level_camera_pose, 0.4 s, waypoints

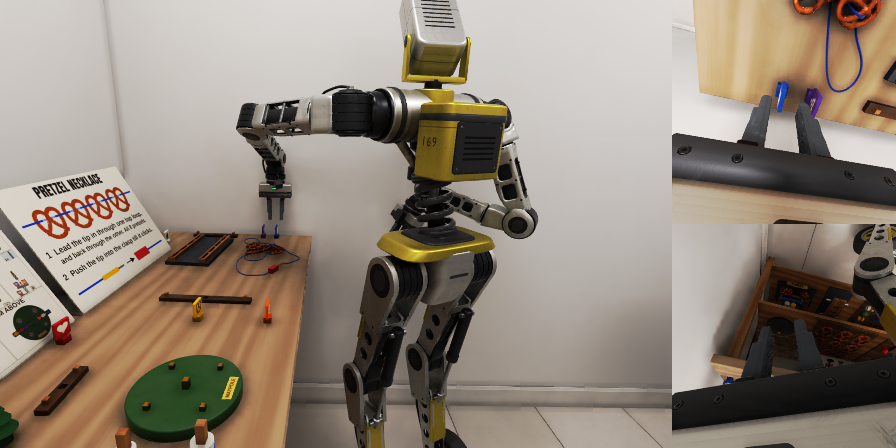R 201 389 1174, -45 89 5, 39 25 -89, 25. L -205 344 1286, 0 100 0, -100 0 -4, 29. Base. Camera 1208, 1 27 96, 100 -4 0
R550597543455589505539525411025 L449586572500600500400500496029 B500500500

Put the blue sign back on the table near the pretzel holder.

L449598573
